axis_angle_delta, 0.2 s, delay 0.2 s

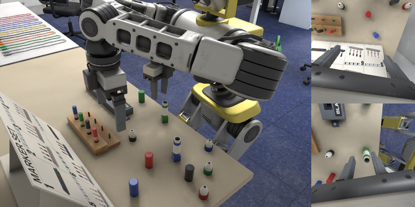R 220 -20 120, 0 -1 -100, -94 -33 0, 41. L 459 158 242, 0 0 -100, 0 100 0, 110. Base. Camera 609 627 601, -41 -71 -57, -87 50 1

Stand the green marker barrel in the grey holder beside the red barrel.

right position: -1.1 1.9 0.0; rotation: 0.27 0.10 -0.96 1.5
left position: 0.0 0.0 0.0
base: 0.0 0.0 0.0
